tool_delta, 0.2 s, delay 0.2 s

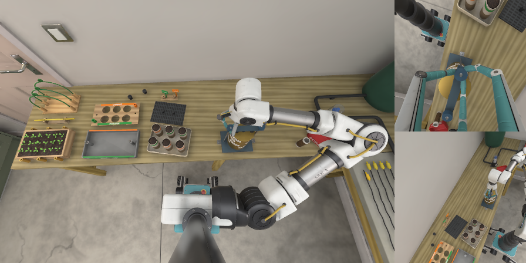R 161 732 300, 0 100 0, 19 0 98, 26, tips 0 -19 198, 23 4 199, -8 15 197. Base. Camera 962, -1 93 36, 100 1 0

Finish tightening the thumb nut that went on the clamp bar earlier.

R503500499500500510525t501538483i440490471m528453473 B500500500
